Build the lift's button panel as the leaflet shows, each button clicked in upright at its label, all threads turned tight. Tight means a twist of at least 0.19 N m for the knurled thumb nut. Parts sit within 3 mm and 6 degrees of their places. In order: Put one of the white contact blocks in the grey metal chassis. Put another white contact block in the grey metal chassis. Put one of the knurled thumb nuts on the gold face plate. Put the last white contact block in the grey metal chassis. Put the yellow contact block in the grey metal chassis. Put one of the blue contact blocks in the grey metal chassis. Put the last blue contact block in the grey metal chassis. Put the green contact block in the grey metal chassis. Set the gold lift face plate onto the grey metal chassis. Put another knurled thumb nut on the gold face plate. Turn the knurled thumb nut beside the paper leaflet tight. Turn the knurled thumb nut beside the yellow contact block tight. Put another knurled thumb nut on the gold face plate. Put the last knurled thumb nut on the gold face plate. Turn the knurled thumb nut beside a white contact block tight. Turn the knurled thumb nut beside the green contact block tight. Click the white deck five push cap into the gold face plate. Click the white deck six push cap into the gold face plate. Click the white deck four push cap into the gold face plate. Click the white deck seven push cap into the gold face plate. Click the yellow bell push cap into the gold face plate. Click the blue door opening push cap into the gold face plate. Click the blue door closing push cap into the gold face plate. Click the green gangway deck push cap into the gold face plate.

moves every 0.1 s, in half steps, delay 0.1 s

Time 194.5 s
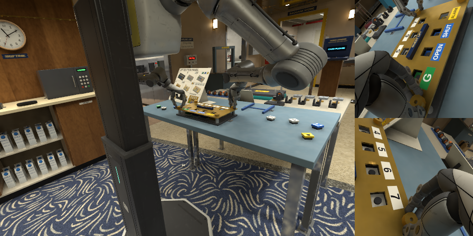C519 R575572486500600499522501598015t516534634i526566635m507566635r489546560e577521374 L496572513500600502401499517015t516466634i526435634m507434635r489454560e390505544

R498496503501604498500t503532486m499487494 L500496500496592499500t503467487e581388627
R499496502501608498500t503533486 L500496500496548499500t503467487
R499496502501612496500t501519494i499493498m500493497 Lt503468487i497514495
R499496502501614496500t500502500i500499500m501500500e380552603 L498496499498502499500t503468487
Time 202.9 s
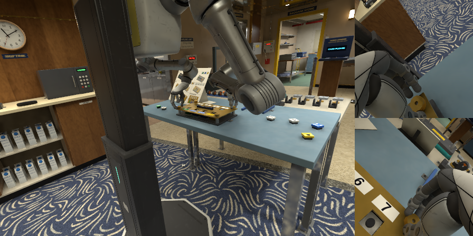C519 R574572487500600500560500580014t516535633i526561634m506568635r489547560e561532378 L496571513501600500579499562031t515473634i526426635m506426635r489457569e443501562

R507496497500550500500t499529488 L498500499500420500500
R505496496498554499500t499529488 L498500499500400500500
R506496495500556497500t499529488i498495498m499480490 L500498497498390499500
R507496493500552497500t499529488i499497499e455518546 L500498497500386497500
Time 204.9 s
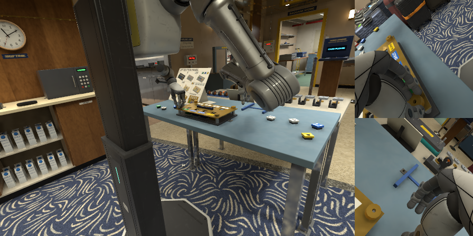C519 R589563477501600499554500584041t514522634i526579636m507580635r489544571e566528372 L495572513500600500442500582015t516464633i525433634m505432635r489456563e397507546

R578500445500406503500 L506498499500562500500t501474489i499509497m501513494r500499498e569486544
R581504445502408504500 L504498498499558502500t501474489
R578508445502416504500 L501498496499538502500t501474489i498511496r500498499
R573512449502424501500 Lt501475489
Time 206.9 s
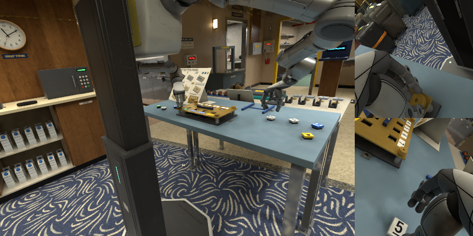C519 R615571460500600500452500588045t514520634i526581635m507581636r489543571e601484364 L496571514501600501481499598015t516464633i526432634m505433634r489453560e411503557

R501554496t501505500i500497500m500497500 L497498493499542502500t498475490
R501556496t501508500i500494500m500493500 L496498492499530502500t498476490
R500540497501500498500t502511500i500491500m500490500 Lt498475490
R495518497t502510500i500490500m500490500 Lt498475490i498514495m501509495
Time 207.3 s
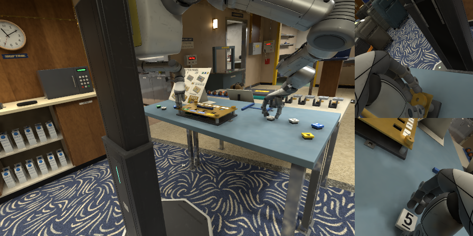C519 R616581459499600500452500588034t515526634i526577635m507576636r489543571e600490367 L497571514501600500501500600015t516464633i526431635m506435634r489453560e417502559

R494502498t500499500i500495500m500499500 Lt498475489
Rt501509498i499496499m500496498r500500499 Lt498475489
Rt502523493i498492497m499490496r500500497 Lt497475490
Rt504534487i498487495m499485493 Lt497475490
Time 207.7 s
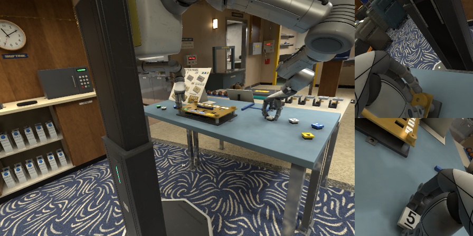C519 R615583459500600500452500588028t515528635i526572636m507572635r489543571e599491367 L497571514501600501502499600015t516464633i526431634m506435634r489453560e418502559

Rt504533487i498486495r500500497 Lt497475490m500508496
Rt503532488i498484496m499484494r500500497 Lt497474490
Rt503531488i498483495r500500497 Lt497474490
Rt503531488r500500497 Lt497474490
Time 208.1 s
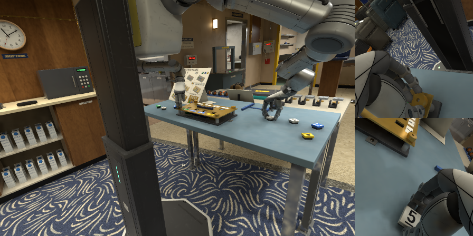C519 R615583459500600500452500588026t515530634i525573635m506572635r489543566e599491367 L497571514501600501502499600015t516464633i526431634m506435634r489453560e418502559

Rt503531488m500483493r500501497 L491498496499502502500t497474490
Rt503531488r500501497 Lt497474489
Rt503531488r500501497 Lt497474490
Rt503531488r500501498 Lt497475490
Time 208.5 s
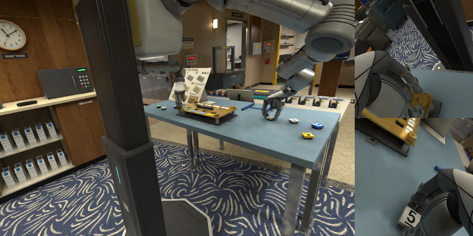C519 R615583459500600500452500588026t515530634i525573635m507572635r489544562e599491367 L497571514501600500502500600015t516464633i526431634m506435634r489453560e418502559

Rt503532488 Lt496475490
R496496499t503532488r500502499 Lt496475490
Rt503532488 Lt496475490
Rt503532488 Lt496475490
Rt503532488 Lt496475490
Rt502532488 Lt496475490
Rt502532488 L489498495500502500500t496475490
Rt502532488 L489498495500518500500t496475490
R496496499t502532488 L489498495499538502500t496475490
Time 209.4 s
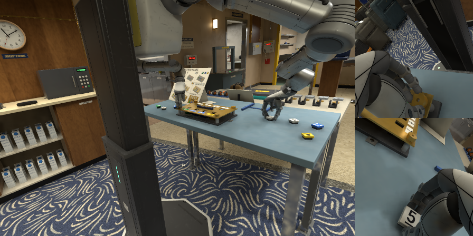C519 R615583459500600500452500588026t515530634i525573635m507572635r489547560e599491367 L497571514501600501502499600015t516464633i526431634m506435634r489453560e418502559

R496478499t502532488 L491498496499550502500t496472489i497516495m501510496
R494454501t502531488 L489498495499554502500t496473489i497517495m501509496
R483426510500508500500t502531488i498484495 L488498496500556503500t496473489
R463410520500516500500t502532488 L487500498500554503500t495474490i498519494m500506497
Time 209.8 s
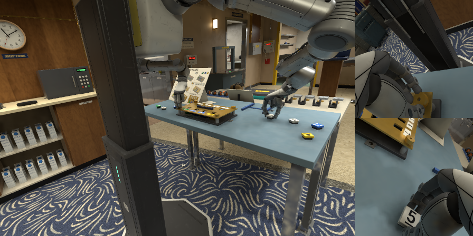C519 R615579459500600500452500588026t515530634i525573635m507572635r489547560e600489366 L498571513502600500531499595013t516463633i525430635m506438634r489453560e427501561

R436416538500528500500t502532488 L486500500500538503500t495474489i498519493
R413438553500538500500t502531488 Lt497478492i498517494m500504498
R396464566500546500500t502531488e469568505 L485504504499506502500t497492497i499507498m501500500
R392478573500550500500t502531488e449608520 L485504504t499504501i500498501m500497501
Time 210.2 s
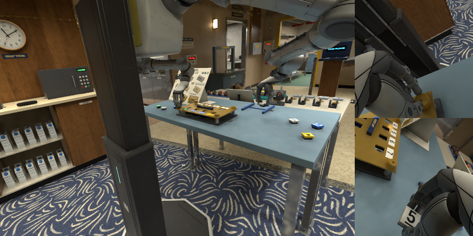C519 R605563466500600500469501595026t515530634i525573635m507572635r489547560e600485361 L497570512501600501554499584006t517459631i525432635m506442632r489453560e435501562

R391490574503552500500t502531488 Lt499505501i500497501
R393496574503552500500t502531488 L487504505t499505501i500497500m500496501
R392498573501552498500t502531488 Lt499506501m500495501
R390500571500552500500t502531488 L487502505t499508502i500497500m501493502
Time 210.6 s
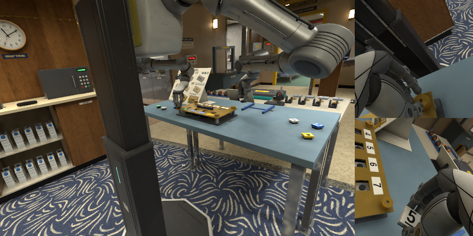C519 R584561480500600500504500600026t515530634i525573635m507572635r489547560e587508368 L497570512502600500555499584008t517460631i524429636m505442632r489453560e435501562

R389502573500552500500t502531488 L487482505t498514502i500494500m501486502r500501502
R389502573500552497500t502531488 L484458506500498503500t497518503i501495500m502480503r500502505
R388504570500550497500t502531488 L475454521500474500500t498512502i501498500m502484502r500501506
R391508570498550499500t502531488e381556614 L463472545500444500500t499503501i501501500m501495501r500501506
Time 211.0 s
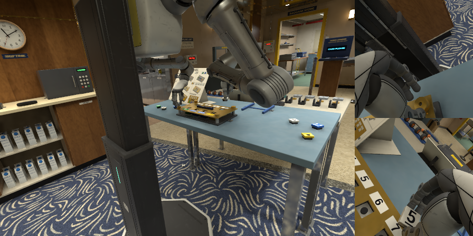C519 R560560497500600501544499590026t515530634i525573635m507572635r489547560e560534392 L495565514501600500553499585034t515474633i525423635m507425635r489455564e431497565

R396518566498548499500t502531488e386538608 L450488563500420500500t500502500i500498500m500498500r500501505
R404528562498544499500t502531488e391524594 L446496569500410500500t499503500i500496500m499497500r500501504
R430538543500532500500t502531488e419514562 L444498571498406499500i500496500
R460544521500518500500t502531488 L444498571498406499500
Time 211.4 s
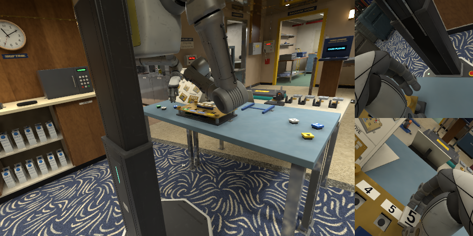C519 R542564509500600500568500573026t515530634i525573635m507572635r489547560e543539408 L487563525500600501508499600040t514477634i525421635m507421635r489456570e410489565

R488534503t502531488 L446500572500406500500
Rt501531488 L446504572501406498500
Rt501531488 L447512570501408498500
Rt501531488 L447520568501412498500
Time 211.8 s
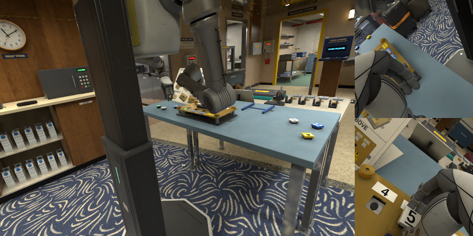C519 R537570512500600500574500567026t515530634i525573635m507572635r489547560e537540411 L476563540500600500444500583044t514479634i525419635m506419635r489456571e386476559

Rt501531488 L457530553501430498500
Rt501531488i499484495 L470538535501452498500
Rt501531488 L486530517501474498500
Rt501531488 L495514504
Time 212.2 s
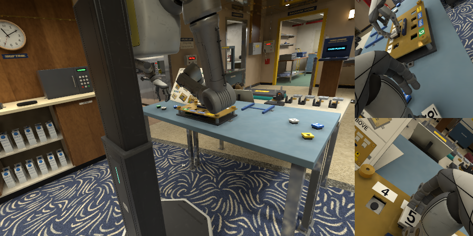C519 R537570512500600500574500567026t515530634i526572635m507572635r489547560e537540411 L467569552501600499411501546044t514479634i525419635m506419635r489456571e375470552

Rt501531488
Rt501531488
Rt501532488
Rt501532488
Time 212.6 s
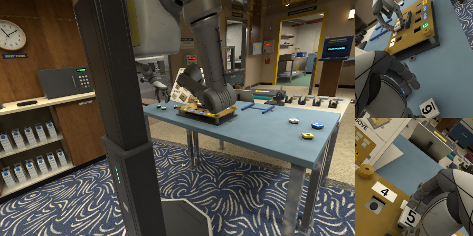C519 R537570512500600500574500567026t515530634i527572635m508572635r489547560e537540411 L467571553501600500409501542044t514479634i525419635m506419635r489456571e374471551

R500500497t501532488
R502500497t501531488
Rt502531488
Rt502532488
Rt502532488
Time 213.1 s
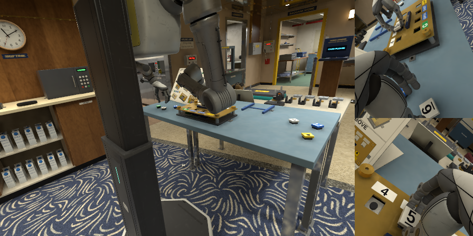C519 R537570512500600500574500567026t515530634i527572635m508572635r489547560e537540411 L467571553501600500409501542044t514479634i525419635m506419635r489456571e374472551

Rt502532488
R501498496t501529490i497486496m498485494 L501508498
R501498491t501526491i497487497 L504532498500500503500
R501502491t501525492i498488497m499486495 L504552498t501497500i500503500m500502500
R502504494t500524492m500487495 L504554498t501493500i500506500m500506500
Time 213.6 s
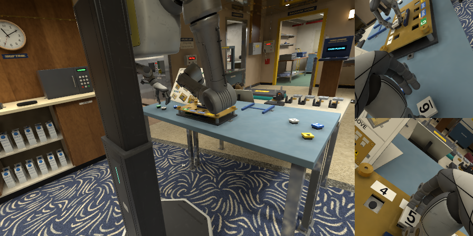C519 R538571512500600500574500567026t515530634i526573636m506572635r489547560e537541410 L467577553500600500409500542043t514479634i525420635m506419635r489456571e375477550

R501506496t500523493 L501540498t502490500i500509500m500509500
R500506497t500522493i499489497m499488496 L500520497t502489500i500510500m500510500
R500506497t500522493 Lt500497500i500505500m500505500
Rt500522493 Lt500496499i500502499m500501499
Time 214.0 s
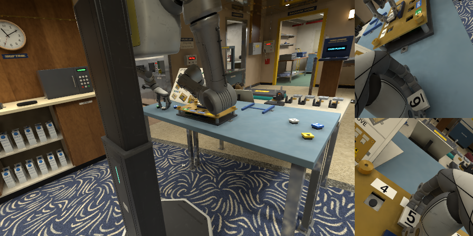C519 R538572512500600500574500567026t515530634i526572636m507572635r489547560e537541410 L468582553500600500409500542028t515472635i526427636m506427636r489456571e377481549

Rt500522494 Lt501487496i499506498m500505497r500500498
Rt500521494i498490497 L498500499t502479493i499509497m500508496r500500497
Rt500521494 Lt502480494i498510497m500509497r500500497
Rt500521493m500489496 Lt502480494i498511497m500510497r500500497
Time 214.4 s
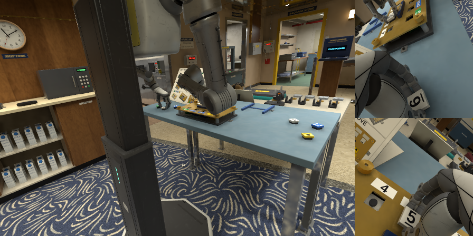C519 R538572512500600500574500567026t515530634i526572635m506572636r489547560e537541410 L467583553500600500409500542027t515470634i526428635m507427635r489456568e377482549

Rt500521493 Lt502480494r500500497
Rt500521494 Lt502480494r500500497
Rt500521494 Lt502480494r500499497
Rt500521494 Lt502480494r500499497
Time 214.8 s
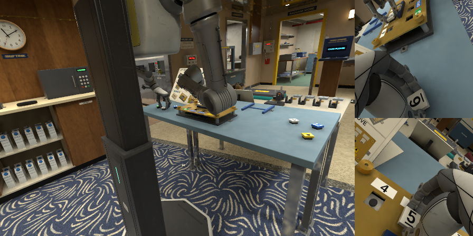C519 R538572511500600500574500567026t515530634i526572635m507572636r489547560e537541410 L467583553500600500409500542027t515470634i525428635m507427635r490456565e377481549

Rt500518495i499491498m499490497 Lt502480494r500499497
R500498497t500508498i500496499m500496499 Lt502480494i499511497
Rt500499500i500501500m501500500 Lt502480494r499499498
Rm500501500 Lt502480494
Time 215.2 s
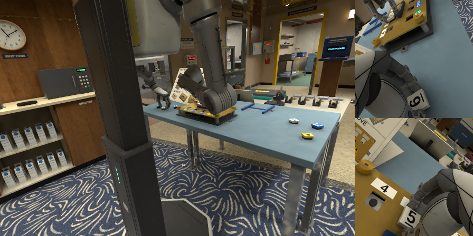C519 R538572512500600500574500567028t515529634i526573636m507573636r489547560e537541410 L467583553500600500409500542027t515470634i526428635m507427635r489455561e377481549

Rt500499500 Lt502480494r500499499
R498498496t500499500i500501500m500501500 Lt502480494
R498496496t500497500i500502500m500502500 Lt502480494
R500484500t499494500i500504500m500504500 Lt502480494
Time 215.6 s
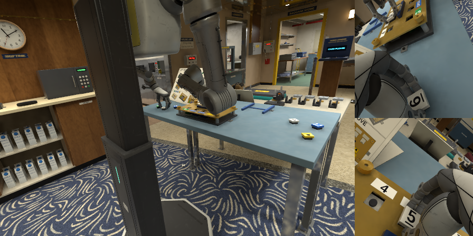C519 R538572511500600500574500567030t515529634i526575636m507575636r489547560e537541410 L467583553500600500409500542027t515470634i526428635m507427635r489454560e377481549

R502468504t500497500i500498499m500499499r500497508 Lt502480494
R502466504i500493499r500497511 Lt502480494
R502478501t500500501i500490500m500499499r500498509 Lt502480494
R501488498t500499500i500489500 Lt502480494
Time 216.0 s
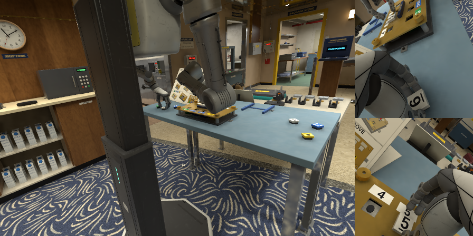C519 R538567512500600500574500567032t514526634i526572635m507575635r489544569e537540411 L467583553500600500409500542027t515470634i526428635m507427635r489454560e377481549

Rt500502500i499500500m500498500 Lt502480494
R501496498t501512498i499499499m499493499r500500498 Lt502480494
Rt500502500i500498500m500499500r500500501 Lt502480494
R501500498t500502501i500497501m500498501r500500501 Lt502480494
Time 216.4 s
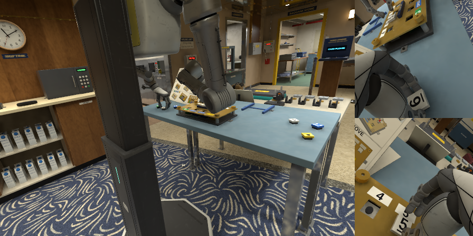C519 R538566513500600500574500567021t516532633i525567635m507571634r489544570e537540412 L467583553500600500409500542027t515470634i526428635m507427635r489454560e377481549

R500504497t500503501i500497501m500496501 Lt502480494
R500506497t501508500i500497500m500491500 Lt502480494
R500508497t501506500m500494500 Lt502480494
R500512497t501505500m500495500 Lt502480494
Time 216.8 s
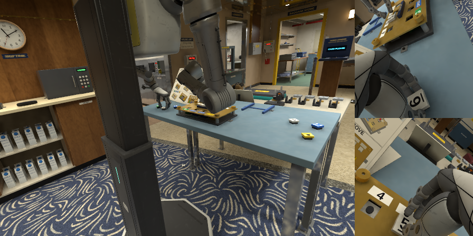C519 R538567513500600500574500567012t516536634i525563636m507566635r489544572e537540412 L467583553500600500409500542027t515470634i526428635m507427635r489454560e377481549

R501518496t500506498i500496499m500498499r500500499 Lt502480494
R501520496t500501500i500499500m500499500r500499500e507500497 Lt502480494
R500520497t500501500i500499500m500499500r500499500 Lt502480494
R500524497t500508498i499497499m500496499r500500498 Lt502480494
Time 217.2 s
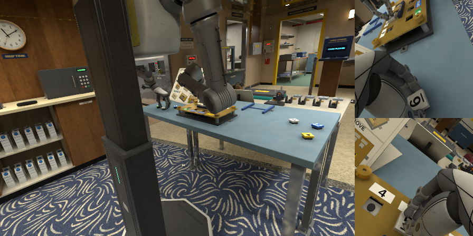C519 R538570513500600501574499567005t517540634i525560635m507563635r489543571e537540411 L467583553500600500409500542027t515470634i526428635m507427635r489454560e377481549

R500530497t501514495i499494498m500493497r500500497 Lt502480494
R500532497t501513496r500500497 Lt502480494
R500532500497500500500t501510497i499496498m500498499r500500497 L502498501t502480494
Rt500506499m500501501r500500497 L503480502t502480494
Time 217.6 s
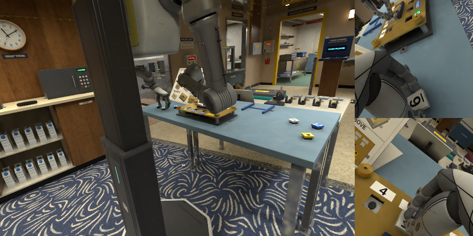C519 R538570512500600501574500568000t518544632i525556634m507556632r489543568e538540411 L467582552500600500409500542027t515470634i526428635m507427635r489454560e377482549

Rt500504499i500501500m500502501r500500497 L506456502t502480494
R503522502t499495502i501505502m500505503r500500502 L520430492499502502500t502480494
R503514502t499493502i501507502m500506502r500500506 L538412478499506502500t502480494
R502502501t498488503i501511502m500509502 L565420460500510500500t502480494
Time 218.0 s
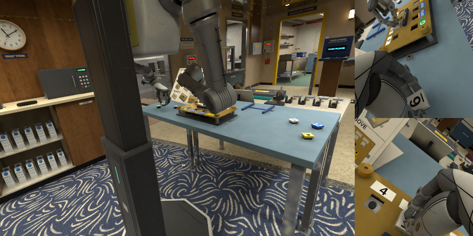C519 R538570512499600500573501568000t517543633i525558634m507559634r489543567e538540411 L469572551500600500410500543027t515470634i526428635m507427635r489454560e376476550

R501490498t498486502i501513502m500511501 L588440445500512500500t502480494
R501470496t498486502i501512501m500510501 L602464433500514500500t502480494
R506454492501502498500i500504500m500504500 L606478428500514500500t502480494
R533460472501508498500t500501500i500498500m500499500e517496490 L606490424498514499500t502480494
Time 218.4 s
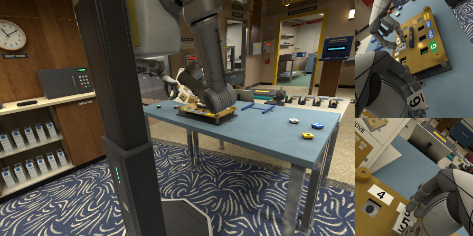C519 R539567513500600500574500567027t515528635i526572636m507571635r489543571e537540412 L487562541499600501414499551027t515470634i526428635m507427635r489454560e382482554

R567482447500516500500t501503499i500498500m500499500e530498462 L607496426498516499500t502480494
R594496430500520500500t500500499i500503500m500503500e533500443 L608498427500516500500t502480494
R602500426500522500500t499495499i500507500m500507500e531500439 L608498427500514500500t502480494
R603500424500522500500t499491500i500510500m500510500e531496439 L608500427501514498500t502480494
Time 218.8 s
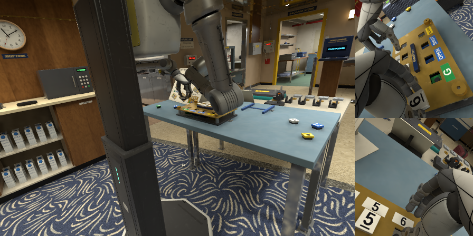C519 R553563502500600500581500559027t515529634i526572636m507572635r489543571e542540405 L509561526499600500420499560027t515470634i526428635m507427635r489454560e402500555

R599498426500522500500e529494442 L604500430500516497500t502480494
R601498424498522499500e528492444 L604502430498516499500t502480494
R602498426500522497500t500498500e528490447 L604506430500514500500t502480494
R602500426500522497500e528486447 L600514432501514498500t502480494
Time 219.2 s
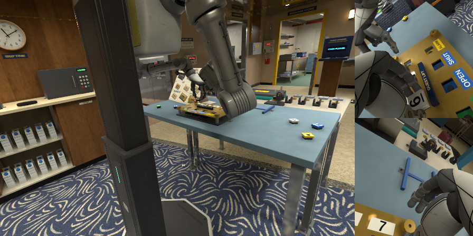C519 R574563487500600500589500546043t514521634i526581636m507581635r489543571e548539392 L531562512499600500427499568027t515470634i526428635m507427635r489454560e427512553

R602500426500524500500e529486449 L595524435501514498500t502480494
R599498426500524500500e525484454 L567536454t502480494
R599498426498522499500e526484457 L536544474500504497500t502480494
R598498428500522497500e526482460 L510532490500502497500t502480494m499510496
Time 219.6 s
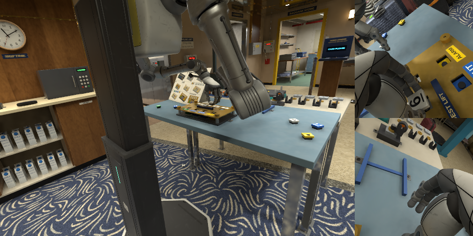C519 R595563472499600500595501530044t514521634i526581636m507581635r489543572e553536381 L548568500498600501432499574027t515470634i526428635m507427635r489454560e449517548

R598498428500522497500e527482463 L498514499t503480494
R599500426500524497500e526480467 Lt503480494
R599504426500522500500e525480471 Lt503480494m499510497
R597512429500522500500e523480475 Lt503480494
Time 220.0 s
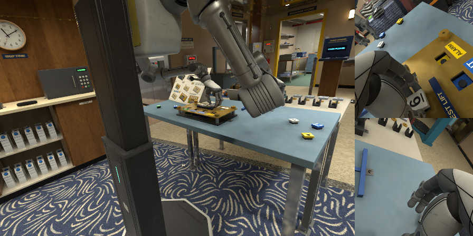C519 R616563457500600500599500515044t514521634i526581636m507581635r489543572e558533373 L549571500499600500433499574027t515470634i526428635m507427635r489454560e451519546

R591520435500520497500e521484481 Lt503480494
R568530450500516497500 Lt502480494
R539536469498510499500 Lt502480494
R516524484 Lt502480494
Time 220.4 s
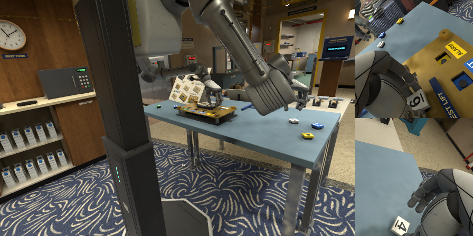C519 R634570444499600500600501502044t514521634i526581636m507581635r489543572e562529368 L549571500500600500433499574027t515470634i526428635m506427635r489454560e451519546

R503510495 Lt502480494
Lt502480494
R496498502501500498500 Lt502480494
Lt502480494
